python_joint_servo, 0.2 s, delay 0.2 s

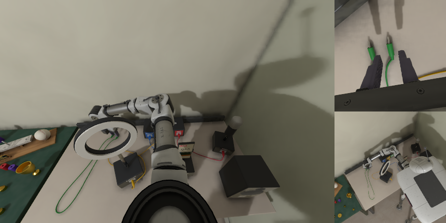R joints -1 93 -107 87 87 -75 103, 673 377 48, 10 -4 -99, -24 -97 1, 30. Torso joints 669. Base. Camera 252 4 684, 72 3 -70, 4 -100 0
arm.servo_j([-0.024, 1.616, -1.876, 1.518, 1.527, -1.302, 1.794])
arm.gripper.move(0.030)
torso.move(0.669)
base.move(0.000, 0.000, 0.000)

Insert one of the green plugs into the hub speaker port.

arm.servo_j([-0.026, 1.573, -1.896, 1.501, 1.488, -1.274, 1.821])
